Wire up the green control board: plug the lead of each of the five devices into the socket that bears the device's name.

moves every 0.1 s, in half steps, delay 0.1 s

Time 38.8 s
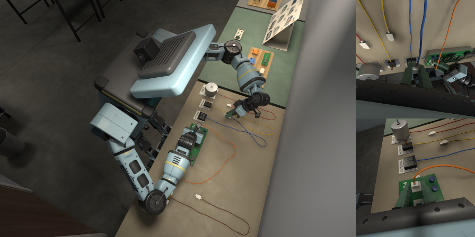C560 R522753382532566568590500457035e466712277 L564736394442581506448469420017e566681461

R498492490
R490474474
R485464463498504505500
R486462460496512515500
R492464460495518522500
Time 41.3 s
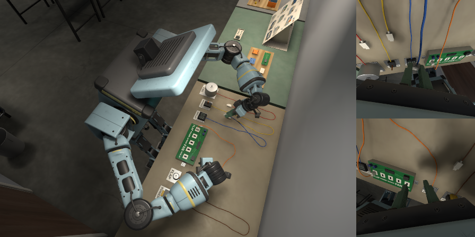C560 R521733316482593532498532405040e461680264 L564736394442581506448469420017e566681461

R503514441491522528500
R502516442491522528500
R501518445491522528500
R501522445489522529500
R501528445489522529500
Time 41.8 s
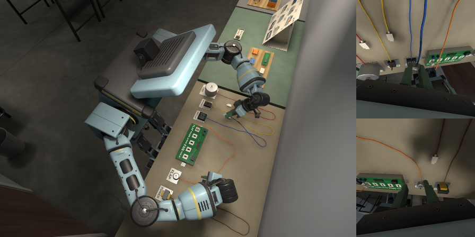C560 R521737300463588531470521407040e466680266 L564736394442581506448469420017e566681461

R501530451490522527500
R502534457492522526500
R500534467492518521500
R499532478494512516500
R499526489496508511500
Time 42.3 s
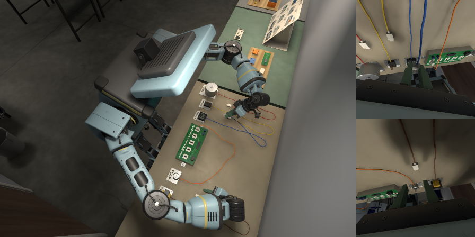C560 R522745287449579534449503414040e475685271 L564736394442581506448469420017e566681461

R501522497
R500516500
R500510500
R500506500
hold
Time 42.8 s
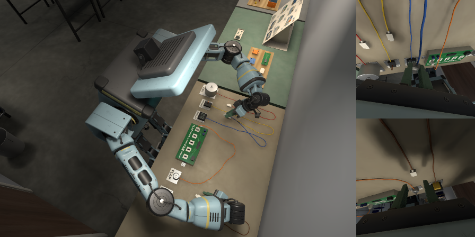C560 R521750286446577535445499416040e477688274 L564736394442581506448469420017e566681461

hold
hold
R495516504500500500488
R491532509500498500500
R489538510
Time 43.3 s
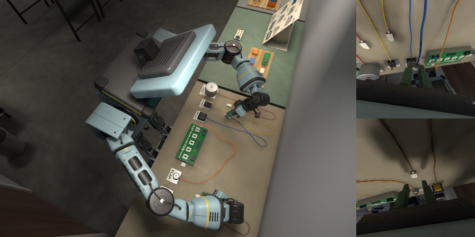C560 R521753286446577534446499416028e477688274 L564736394442581506448469420017e566681461

R493536508502498499500
R494530505
R493524503
R496516502
R500510500
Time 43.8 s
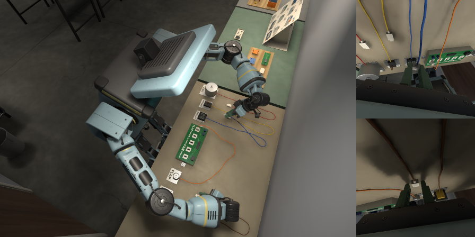C560 R519762288446577534447500415028e476693275 L564736394442581506448469420017e566681461

hold
R500502500
R498500501500500500472
hold
R500500500
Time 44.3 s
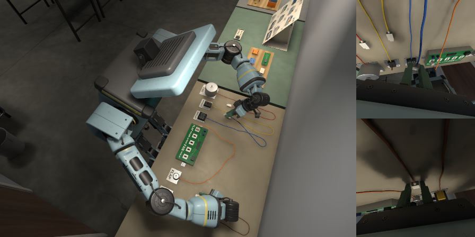C560 R519762288446577534447500415018e476693275 L564736394442581506448469420017e566681461

hold
R500498500
R500488500
R500474500
R496456502507496490500e476470476
R493444503514494483500
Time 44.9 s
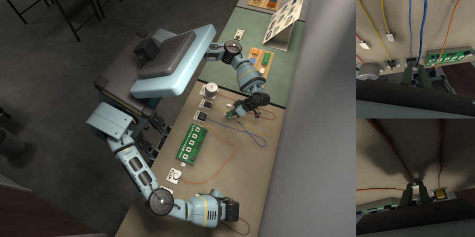C560 R519760288446577534447500415017e476692274 L564736394442581506448469420017e566681461

R492462502511496486500
R496488502
R501500502
hold
hold
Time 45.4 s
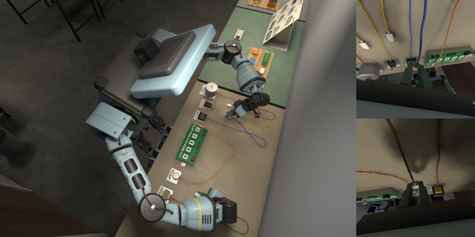C560 R518752289452579538450511414017e470687269 L564736394442581506448469420017e566681461

hold
R495480503507496490500
R490460507515492480500
R485450511520490476500
R482448517520488473500
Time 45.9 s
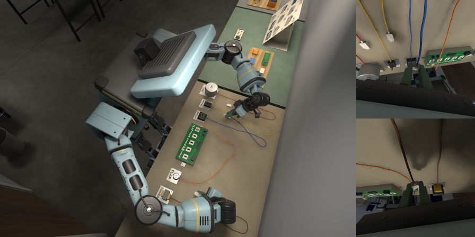C560 R516746290458581542455521413017e462685265 L564736394442581506448469420017e566681461

R480446523521488470500
R480448529521488470500
R481452535520486471500
R482454542518486472500
R484458547518486472500
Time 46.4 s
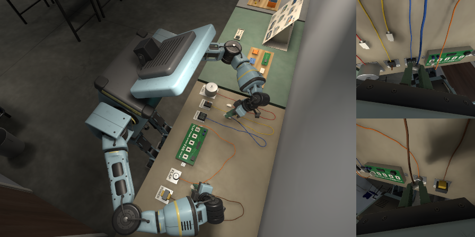C560 R511734296474582551473545415017e449682260 L563736394442581506448469420017e566681461

R486462551517484470500
R488468554516484468500
R489472558514484469500
R494478562513484470500
R497484565512484468500e486498498
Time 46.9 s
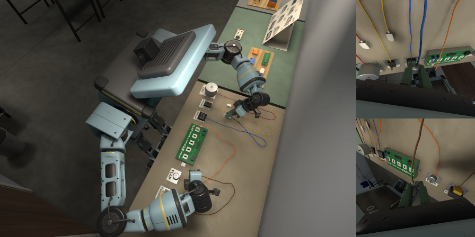C560 R507724311489579560501561421017e439681258 L563736394442581506448469420017e566681461

R498488567512482468500
R500492566510482469500
R504498566507482468500
R504502566507482468500
R507506567506482466500
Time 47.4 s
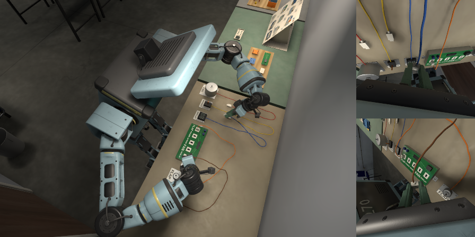C560 R507721329501575566533562429017e438682258 L564736394442581506448469420017e567681461

R509510566505482467500
R511514566502482466500
R510518564500484467500
R510522564500484467500e528518509
R513524560500482467500
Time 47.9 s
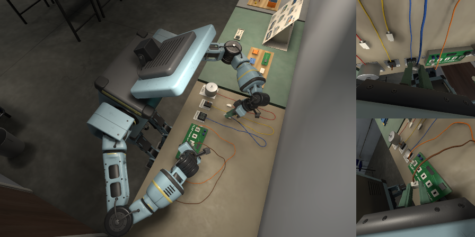C560 R510724347512571570562549439017e444688260 L564736394442581506448469420017e567681461

R514528558497482466500
R513532556496484467500
R513536551496484467500
R511540548494484468500
R512540541494486468500
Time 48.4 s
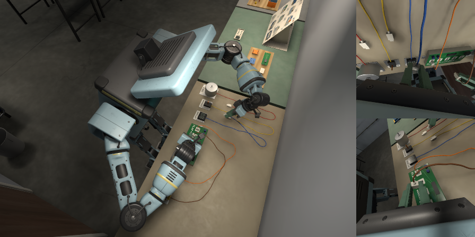C560 R514733363523567571583524450017e453696264 L564736394442581506448469420017e567681461

R512540534493488470500
R508536523494492478500
R505532515496494486500
R503526505498498492500
R501522502e499504503
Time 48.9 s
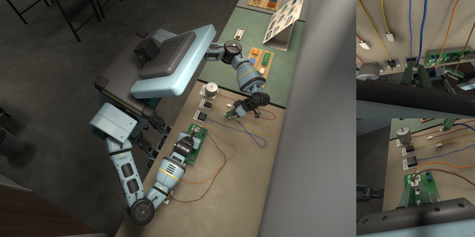C560 R516743371531565570591501459017e456705269 L564736394442581506448469420017e567681461

R500516500
R500508500
hold
hold
hold
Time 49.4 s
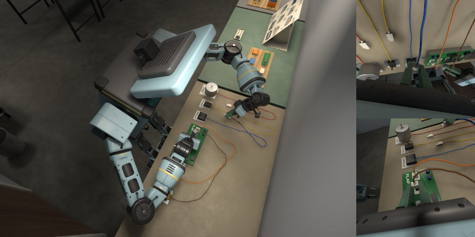C560 R516746371532564570591500459017e456706269 L564736394442581506448469420017e566681461

R502512499
R502524499
R500524500
R500518500
R500516500
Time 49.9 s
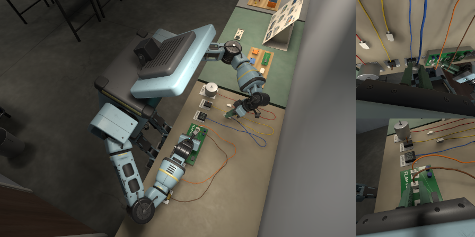C560 R517750371532564570591500459017e455708270 L564736394442581506448469420017e566681461

R500514500
R500516500498500501500
R500518500496500502500
R500524500495500503500
R500530500
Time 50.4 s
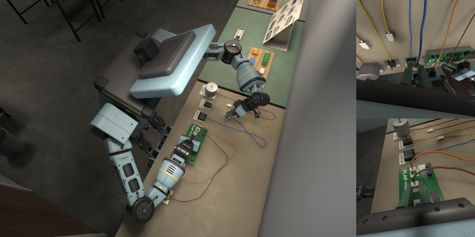C560 R517753371532564570591499459017e455709270 L563736394442581506448469420017e566681461

R500524500495500504500
R499522498
R499514498496500502500
R499506498498500501500
R499502498
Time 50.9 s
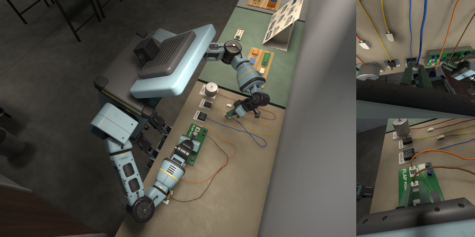C560 R517754372532564570591500459017e455710271 L563736394442581506448469420017e566681461

R499498498
R499498498500500500500
hold
hold
R499498498500500500523
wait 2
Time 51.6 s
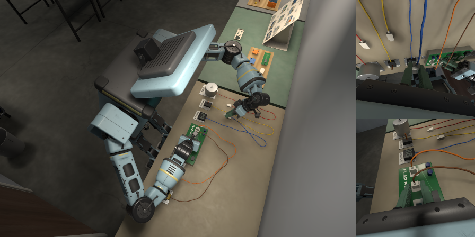C560 R517754371532564570591500459032e455710271 L564736394442581506448469420017e566681461

hold
R499498498
R493484485
R487468468500502500500 L497498499498500501500
R486454451499510503500 L485484492487502501500
R487446440497518503500e452450467 L469470486476506500500
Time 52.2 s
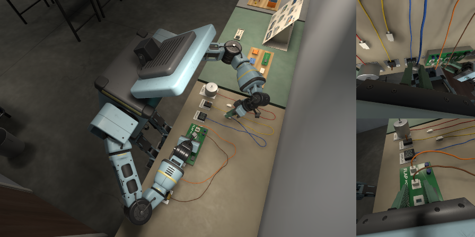C560 R515749367533564569590500457040e449704266 L563735394442581505448468421017e566681462

R493442428497522503500e443444467 L458466480467508500500
R498444419497526503540e436444470 L451468474465508501500
R503448412497530503540 L445472468464510499500
R506452409497530503540 L446474465463510497500
R509456405497530503540 L446480464463512497500
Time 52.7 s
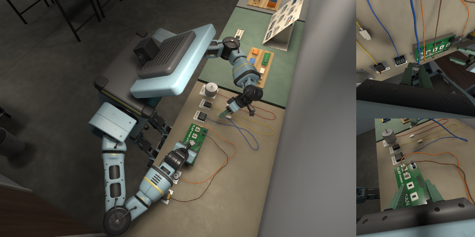C560 R514734345546568557577501437065e432690259 L550727387442580485442446439017e565681471

R510458403497530503538 L445484462464512494500
R510460403495530504500 L446488459465514492500
R510462403495530504500 L446490459467514491500
R512464402497530503500 L447492456468514488500
R510464403497528503500 L447496456468516488500
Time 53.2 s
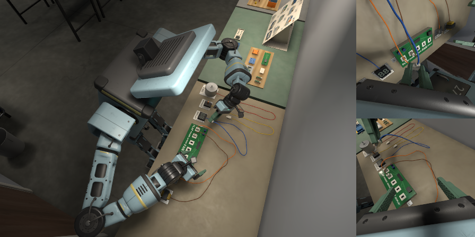C560 R516724321557571542559501419110e419681258 L537723377444577468433436464017e564685471

R510466407497528503500 L448500456469516486500
R509472414497526503500 L450504455471516485500e502512477
R509476430497522503500 L450508455470516483500e503512472
R506482446497516503500 L453510456472516482500
R504490470498508501500 L456514457473516480500
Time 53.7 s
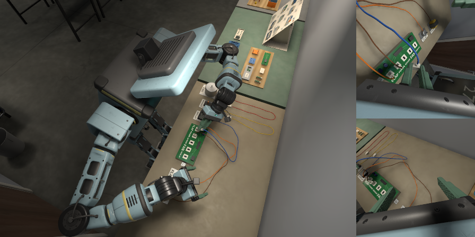C560 R518715297563574526537501407110e410676259 L523724365449573455420440494017e565689465

L460516457473516480500
L461520459475516479500
L464524460476516476500
L466528461476516476500
L469532462476514476500
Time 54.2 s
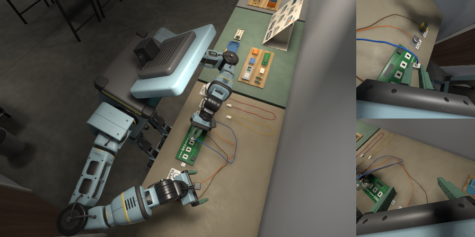C560 R519714294563574523534500406110e410675260 L511728353455570445411459520017e564694455

L474536463477514475500
L476540467478514473500e490522469
L481540474479512474500
L485538478483512477500
R500500500 L491534485487510482500
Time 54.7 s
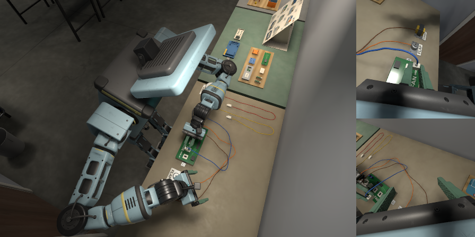C560 R519714294563574523534500406110e410675260 L504740343464567435409490539017e561703446

L495528489491506486500
L499524494495502494500
L499520498
L500516500
L502508499
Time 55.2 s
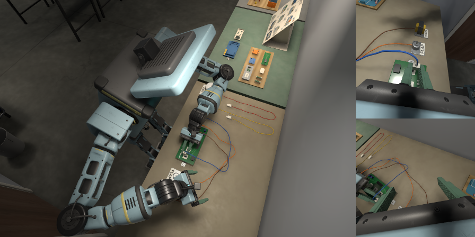C560 R519714294563574523534500406110e410675260 L503746341467566433410500543017e559707445

L500504500
hold
hold
hold
L505510497499498498500
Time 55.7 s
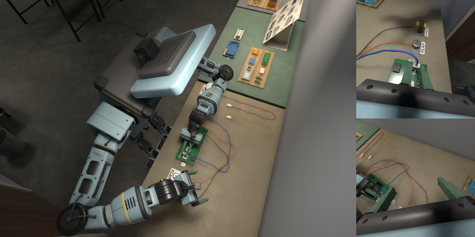C560 R519714294563574523534500406110e410675260 L503748341467566433410499543017e558708445

L508518494499496498500
L505520496
L501516497
L500514500
L500514500e500502500
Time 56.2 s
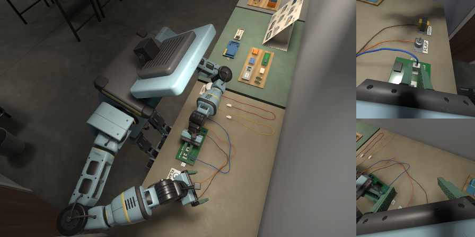C560 R519714294563574523534500406110e410675260 L504752340469566432409500542017e557710445

L502516499e499502498
L500518500502500499500e499504498
L500524500504498498500
L500530500505500497500
L500522500
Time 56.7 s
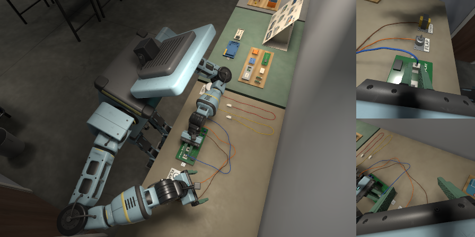C560 R519714294563574523534500406110e410675260 L504755340469566431409501541017e557712445

hold
L500512500504500500500
L500504500503500501500
L500500500
L500496500500498500500
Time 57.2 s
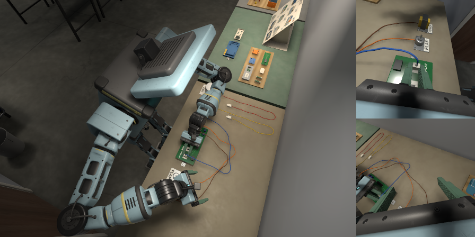C560 R519714294563574523534500406110e410675260 L504755340469566431409501542017e557712446

hold
hold
L500496500500502500523
hold
hold
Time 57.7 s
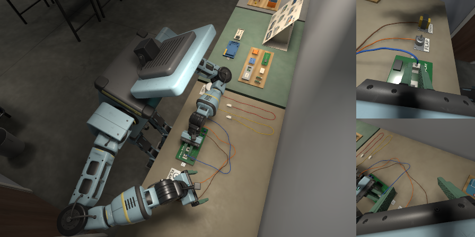C560 R519714294563574523534500406110e410675260 L504754340469566432409501542025e557712445

hold
L502498504
L508484516
L514468531501498502500
L520464537509492505500
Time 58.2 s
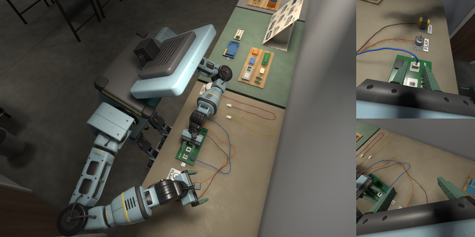C560 R519714294563574523534500406110e410675260 L505750343469566432409500541040e558709449

L523466536516488506500e518462520
L529466533524484509500
L533466533527480510500
L538468535527478512500
L541474536529480511500
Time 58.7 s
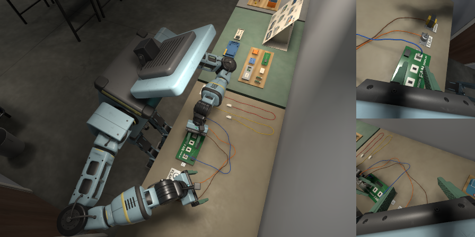C560 R519714294563574523534500406110e410675260 L514741353474577442404485524040e563698454

L545476534529480511500
L545480536529478511500
L545482536527478512500e509460515
L545484536527480512500
L548488537528480509500
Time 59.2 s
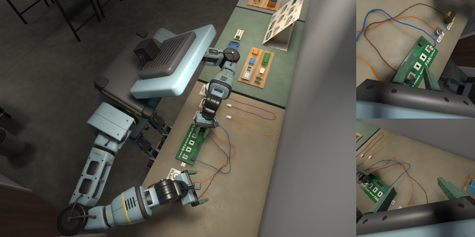C560 R519714294563574523534500406110e410675260 L525736362475587457404473501040e565690457

L550488536529480511500
L550492536527478512500
L548494537527478512500
L548496537529480511500
L548496537528480509500
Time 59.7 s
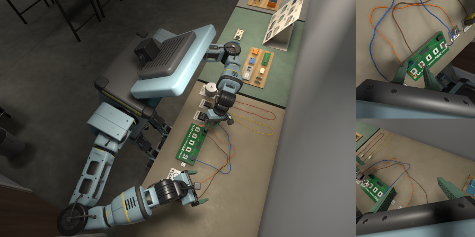C560 R519714294563574523534500406110e410675260 L538733372472593476410466474040e566683461

L548500537528480509500
L550502536529478511500
L551504538529478511500
L548506537527480510500
L546508538527480510500
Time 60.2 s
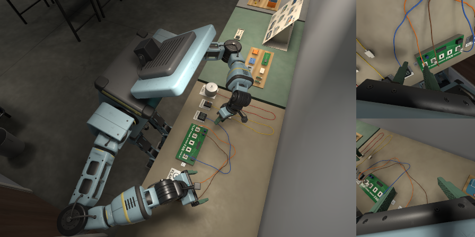C560 R519714294563574523534500406110e410675260 L552733383466594495421468448040e566680462

L546510538529480511500
L548512537529478511500e501492488
L547514535527478510500
L545518536527480510500
L544522537529480511500
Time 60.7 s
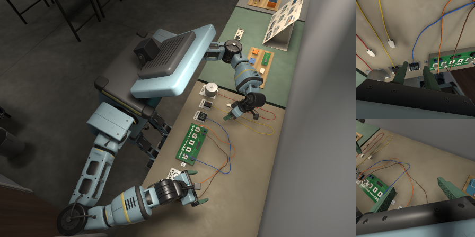C560 R519714294563574523534500406110e410675260 L566737394454588512438478424040e567680460

L545524534529480511500
L542528533527480510500
L536534530527480510500
L532536527526482508500
L521534517519486507500
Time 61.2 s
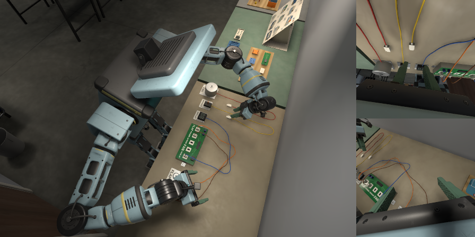C560 R519714294563574523534500406110e410675260 L577745403442578524456495411040e566684451

L510528508513490505500
L504524505
L503520501
L500514500
L500508500
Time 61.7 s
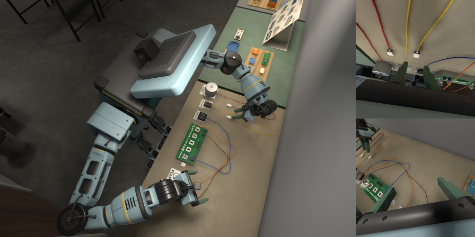C560 R519714294563574523534500406110e410675260 L578751404439575526460499408040e565687448

L500504500
hold
hold
hold
L491514504502498499488
L484530508
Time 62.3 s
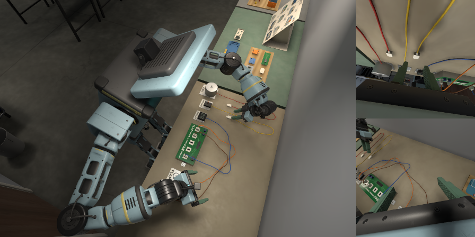C560 R519714294563574523534500406110e410675260 L578752404440575526460499409040e565688447

L482536508500498500500
L485534507500498500500
L491530504
L495522503
L496516502
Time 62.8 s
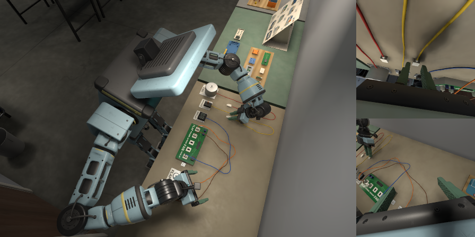C560 R519714294563574523534500406110e410675260 L574760406439575526461500408028e565692450

L498512501
L500506500500498500500
hold
hold
L502500499500500500472
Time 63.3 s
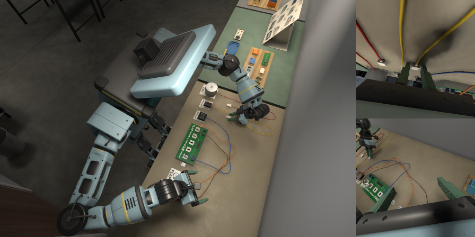C560 R518714294563574523534500406110e410675260 L574763406439575525462500408028e564694450

hold
L500500500
hold
L500498500
L500488500
L498474501
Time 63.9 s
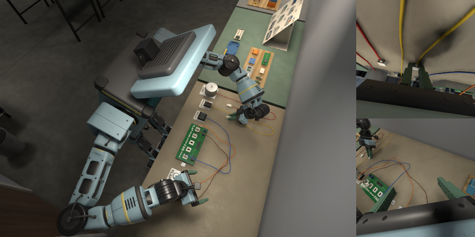C560 R519714294563574523534500406110e410675260 L574763406439575525462500408017e564693450

L495456504487504500500
L491446504476506500500
L495460503483504501500
hold
hold
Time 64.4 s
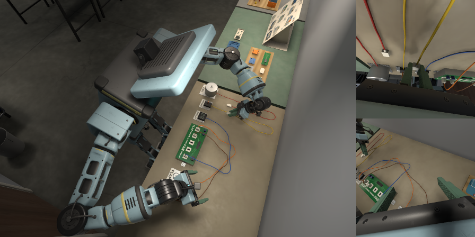C560 R518714294563574523534500406110e410675260 L573752407440578518459490409017e566688458

hold
hold
L499500503
L496490502493502499500
L492474502482504499500
